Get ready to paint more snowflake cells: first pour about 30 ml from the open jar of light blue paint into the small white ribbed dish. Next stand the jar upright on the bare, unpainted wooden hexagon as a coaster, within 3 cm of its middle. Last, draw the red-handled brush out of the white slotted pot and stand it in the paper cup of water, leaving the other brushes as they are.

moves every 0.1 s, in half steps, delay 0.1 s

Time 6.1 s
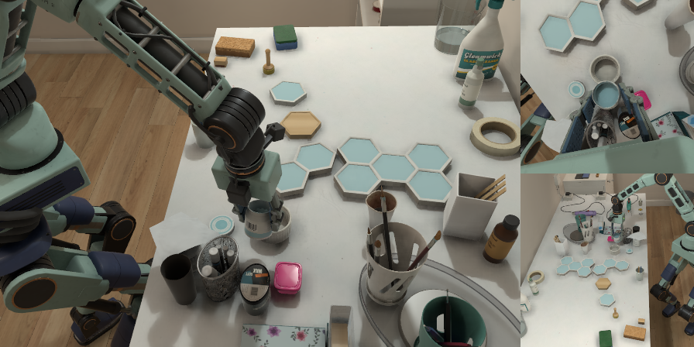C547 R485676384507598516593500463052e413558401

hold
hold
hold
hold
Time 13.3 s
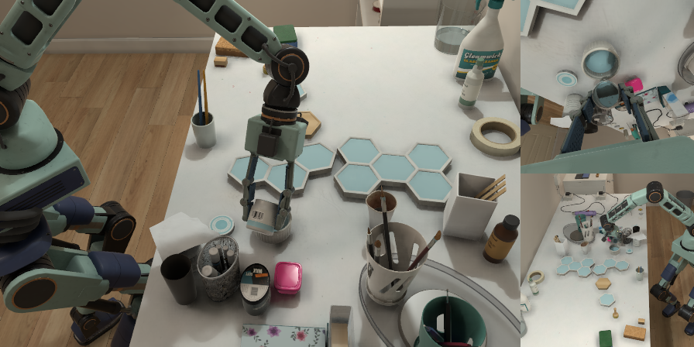C547 R488678388484591462593500463052e426564427

R500492500543500482500
R500494500543500484500e463478425
R499496502543500484500
R501496503543500484500
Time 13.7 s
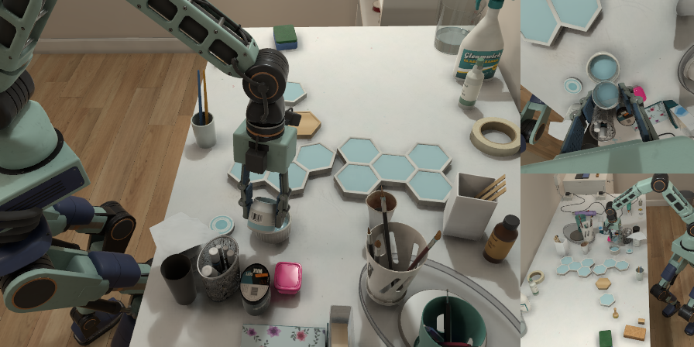C547 R488677388497600492593500463052e418559412

R501494504543500484500
R503494505543500482500
R502494507543500482500
R503494511543500484500
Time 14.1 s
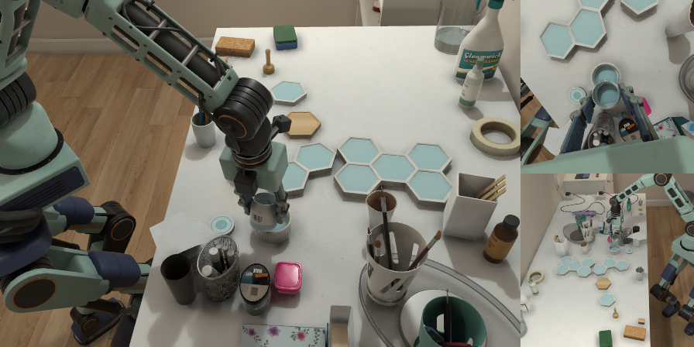C547 R488675389510597523593499463052e413559398

R506496521540502485500
R513498550528506490500
R518502581514512494500
R524504602505514497500
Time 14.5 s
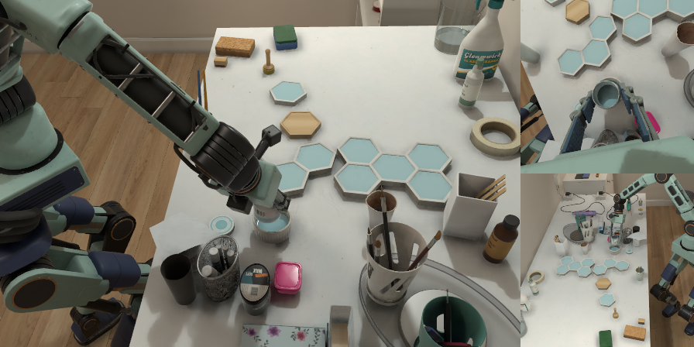C547 R490675397519587545592500460052e411561392

R524504604500514500500e503486537
R524504604500514500500
R524504604500514500500
R524504604500514500500
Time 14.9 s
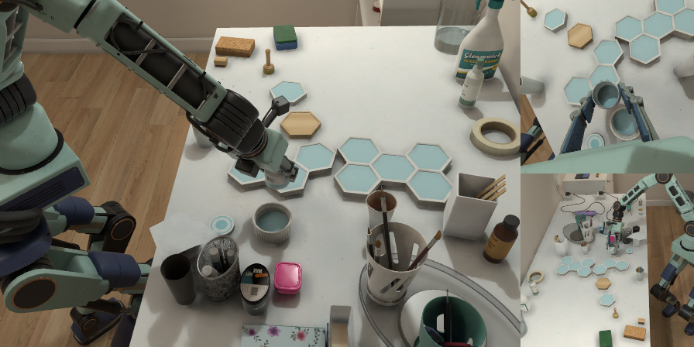C547 R496676420525587543587500451052e412558401

R524504604500514500500
R523504606500514500500
R524504602500514500500
R524504602500514500500
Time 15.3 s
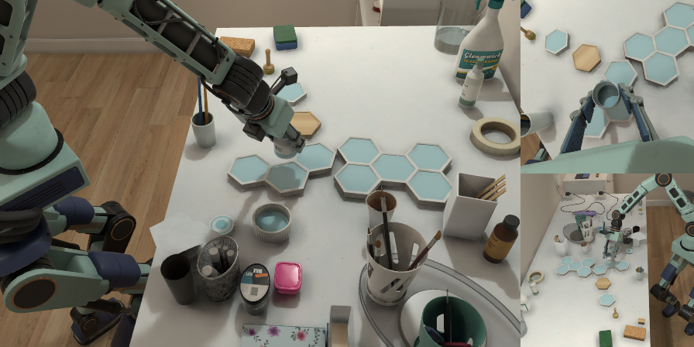C547 R501677443529587540581500442052e416557412

R524504602501516498500
R524504604501514498500
R522508595500512500500
R516522574500510500500
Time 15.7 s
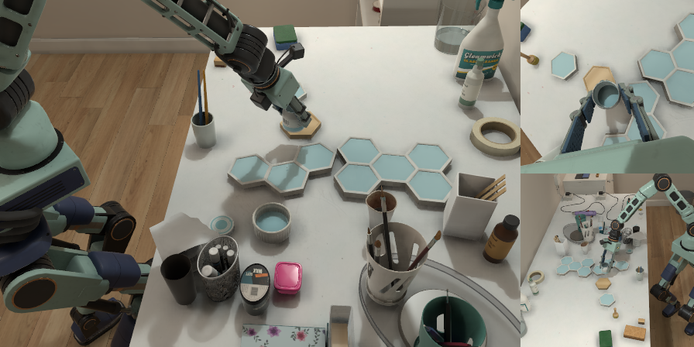C547 R506678465533587537575500433052e420559426

R512536550501508498500
R506540521
R500536506
R498530499
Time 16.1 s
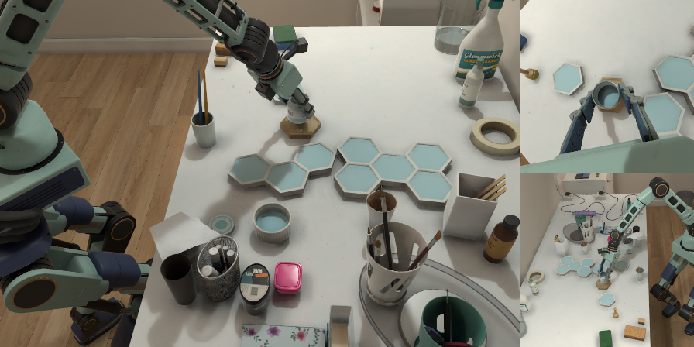C547 R509685474535587536571500430052e425563430

R498522499
R501510498
hold
hold
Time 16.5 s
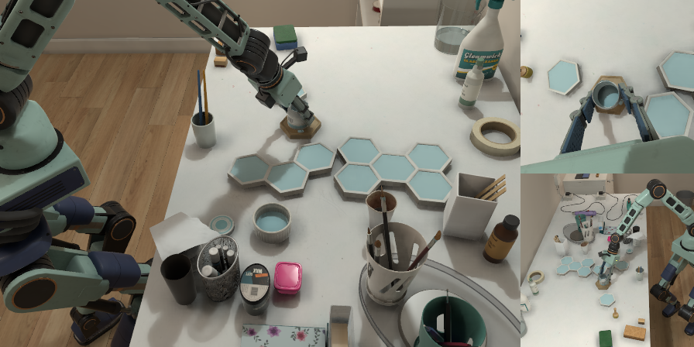C547 R508689474536586536571500430052e427565429

hold
hold
hold
hold
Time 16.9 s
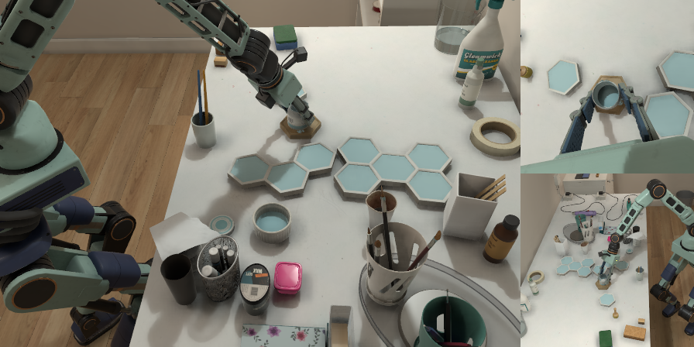C547 R509689474535586536571500430052e427565429

hold
hold
hold
hold
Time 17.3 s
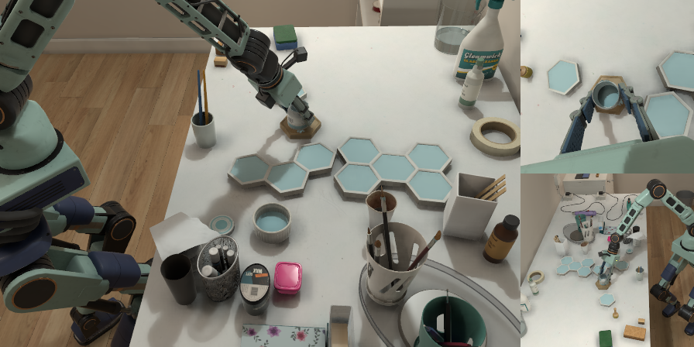C547 R509689474535586536571500430052e427565429

hold
hold
hold
hold
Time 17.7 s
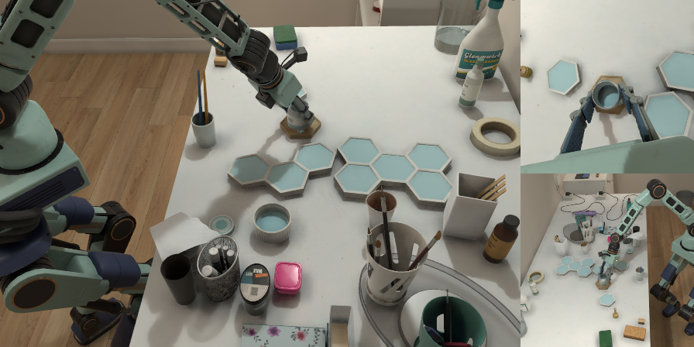C547 R509689474536586536571500430052e427565429

hold
hold
hold
hold
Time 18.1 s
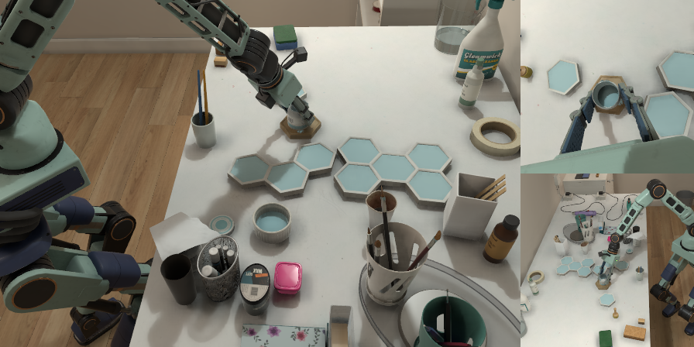C547 R509689474536586536571500430052e427565429

hold
hold
hold
hold
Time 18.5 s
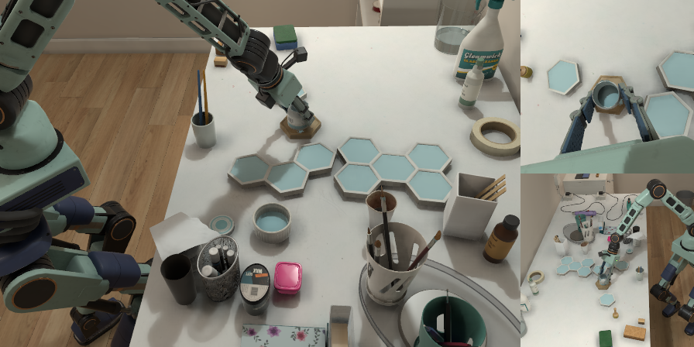C547 R509689474536586536571500430052e427565429

hold
hold
hold
hold
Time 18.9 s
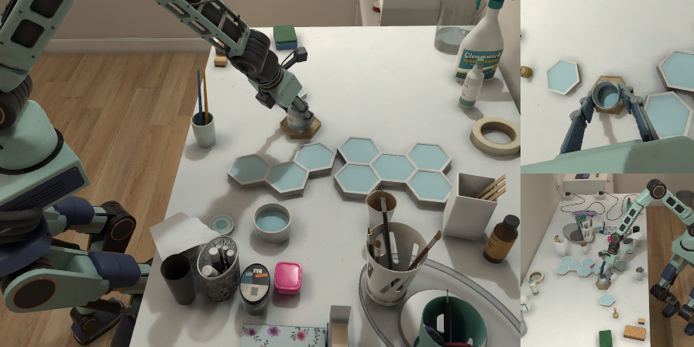C547 R509689474536586536571500430052e427565429

hold
hold
hold
hold
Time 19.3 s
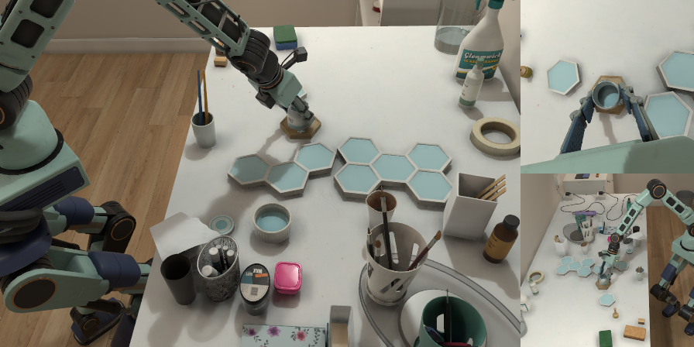C547 R509689474536586536571500430052e427565429

hold
hold
hold
hold
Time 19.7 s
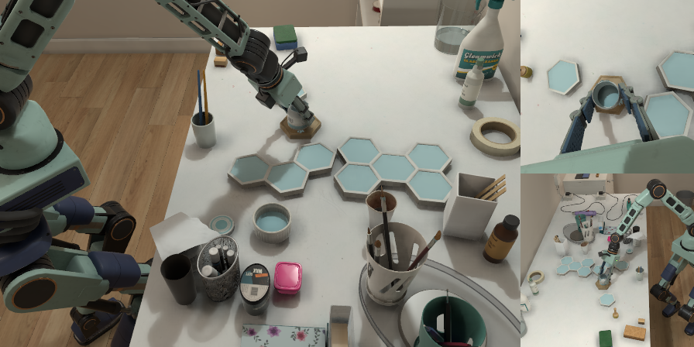C547 R509689474536586536571500430052e427565429

hold
hold
hold
hold
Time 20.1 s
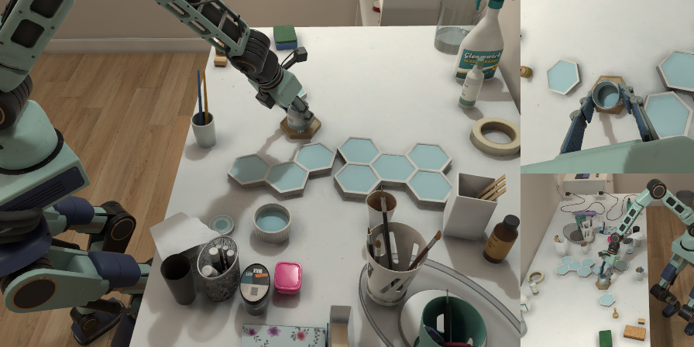C547 R509689474536586536571500430052e427565429

hold
hold
hold
hold
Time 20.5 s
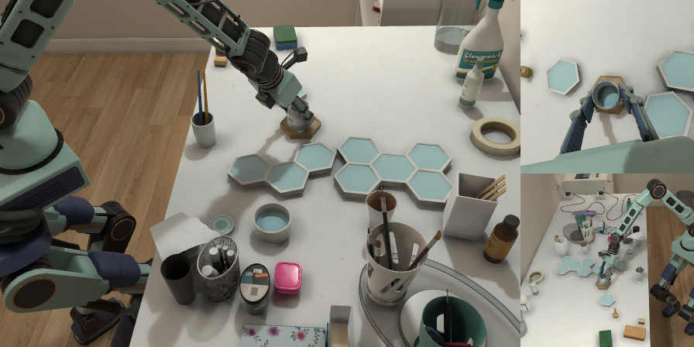C547 R509689474536586536571500430052e427565429

hold
hold
hold
hold
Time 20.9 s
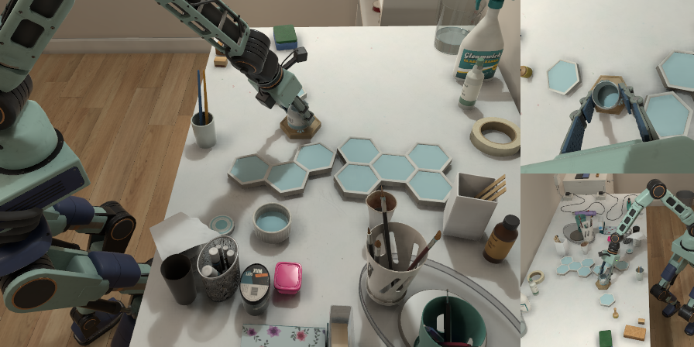C547 R509689474536586536571500430052e427565429

hold
hold
hold
hold
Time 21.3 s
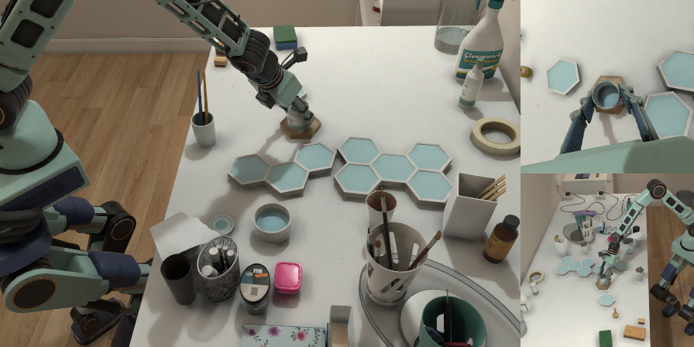C547 R509689474536586536571500430052e427565429

hold
hold
hold
hold
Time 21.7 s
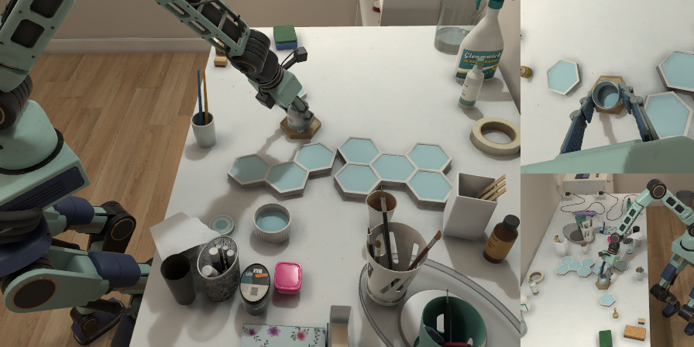C547 R509689474536586536571500430052e427565429

hold
hold
hold
hold
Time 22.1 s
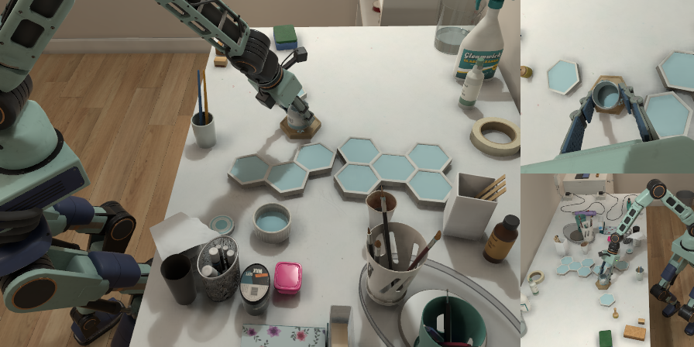C547 R509689474536586536571500430052e427565429

hold
hold
hold
hold
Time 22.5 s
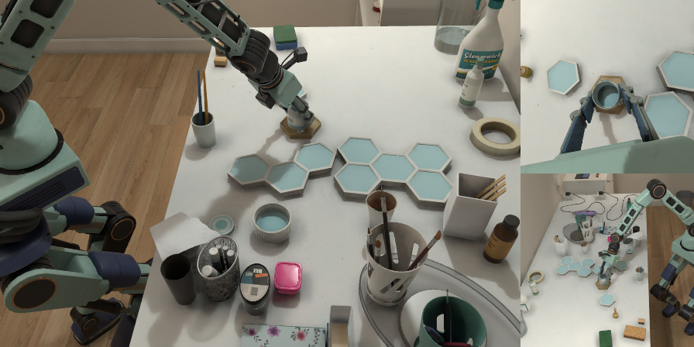C547 R509689474536586536571500430052e427565429

hold
hold
hold
hold
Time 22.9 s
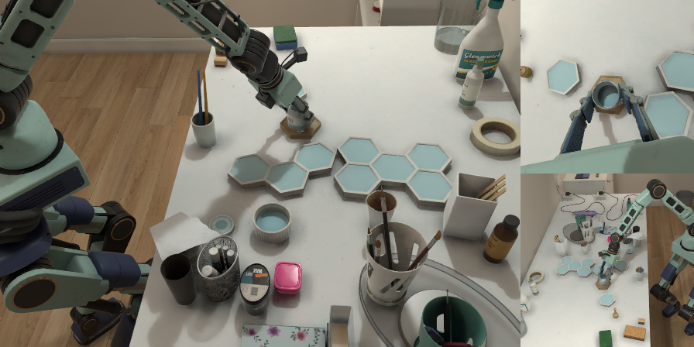C547 R509689474536586536571500430052e427565429

hold
hold
hold
hold
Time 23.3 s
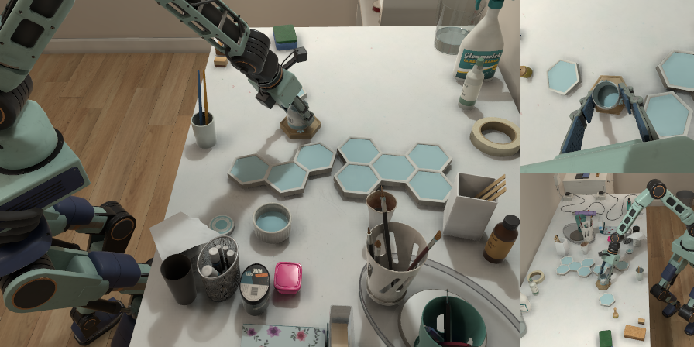C547 R509689474536586536571500430052e427565429

hold
hold
hold
hold
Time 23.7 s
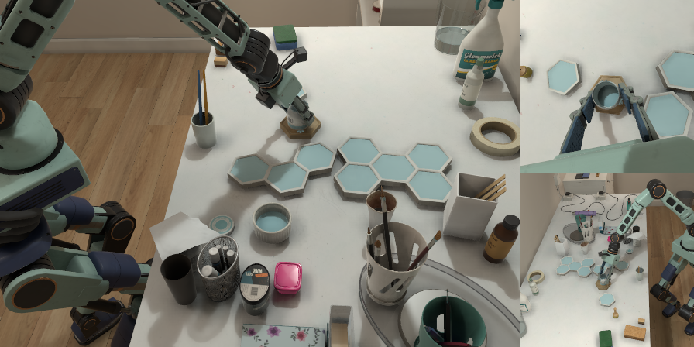C547 R509689474536586536571500430052e427565429

hold
hold
hold
hold
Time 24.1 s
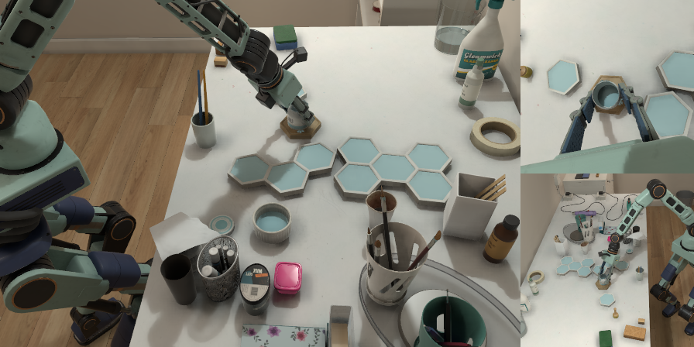C547 R509689474536586536571500430052e427565429

hold
hold
hold
hold
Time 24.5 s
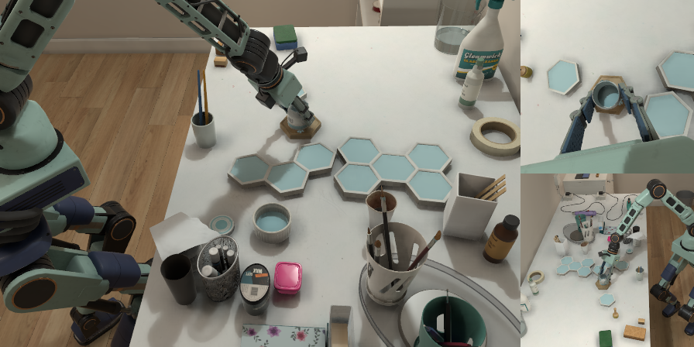C547 R509689474536586536571500430052e427565429

hold
hold
R500504500499500502526
hold
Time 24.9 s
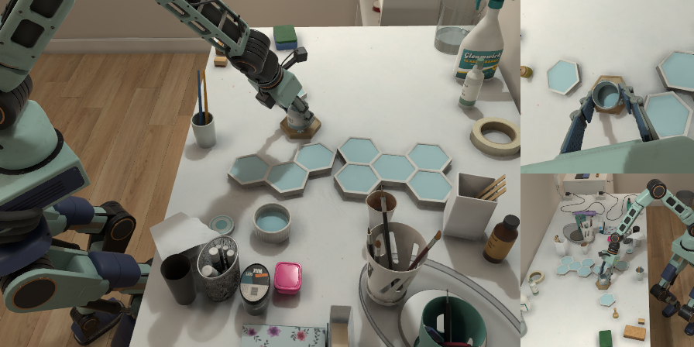C547 R509689474535586536571500430052e427565429

hold
hold
R499498502
hold
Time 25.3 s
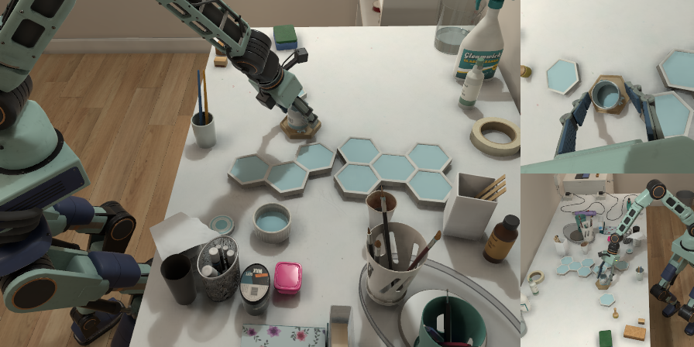C547 R509689474535587535571500430078e427565429

hold
hold
R495482494
R491462489
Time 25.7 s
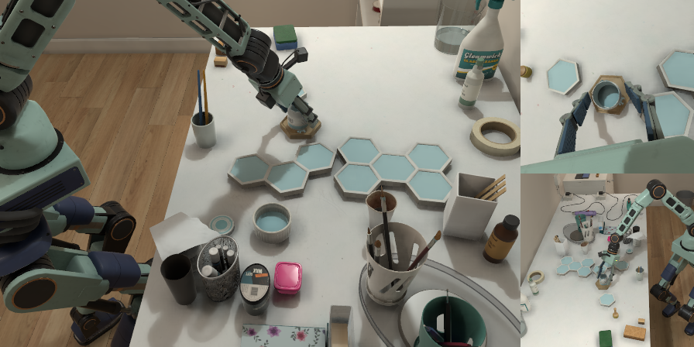C547 R508689474535587536571500430078e426564429

R485438483e457464489
R481426475500502500500e445456487
R478428451503508499500e438454483
R475438431503514497496e436456476
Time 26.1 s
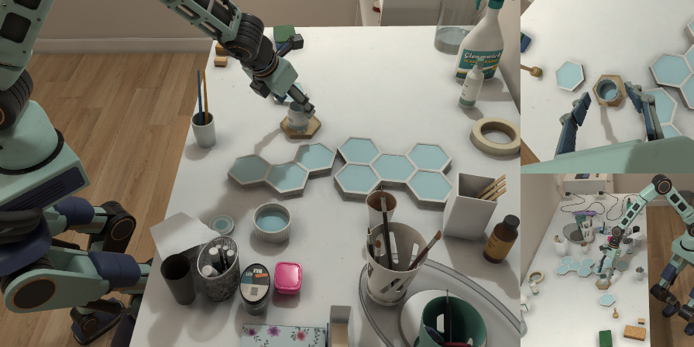C547 R505675469536586535570500429078e415555426

R477450413503520497500
R478458405504522495494
R477464399504524495500
R479466399506524495497
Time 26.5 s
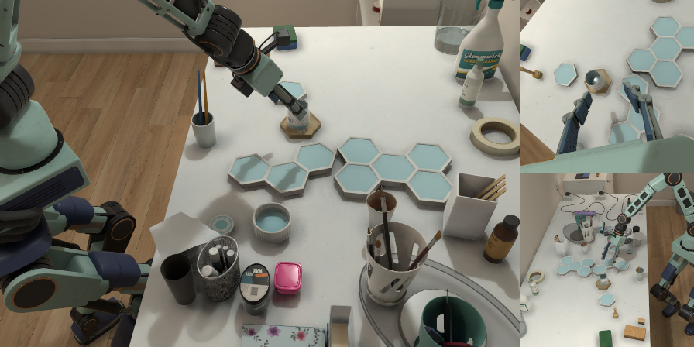C547 R499664450544584532559500419072e401547420

R484466398506526495500
R491466396504526495500
R499466397504526495500
R510466396504526495495
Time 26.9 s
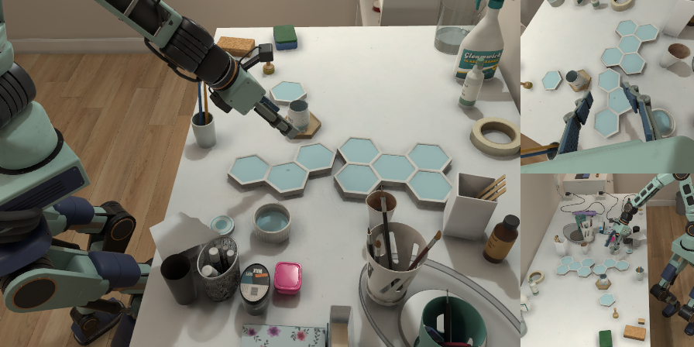C547 R496657428553581525542501409069e391544417

R520468395504528495500
R527468400506528495497
R535470402506526495500
R543472402504526495497
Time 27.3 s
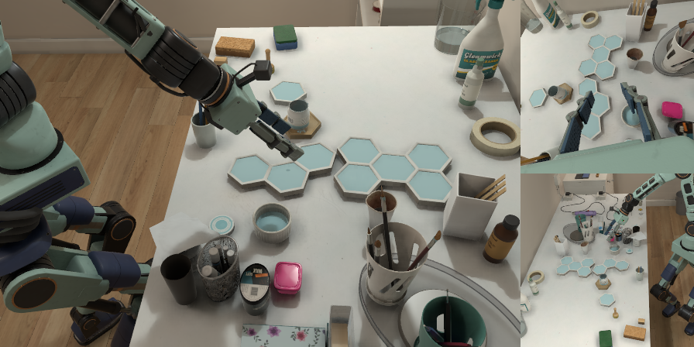C547 R501649405561578517523504403061e391544414

R553474405504526495500
R555474411504526495500e529516475
R557474411502526494500
R560476410502524492495
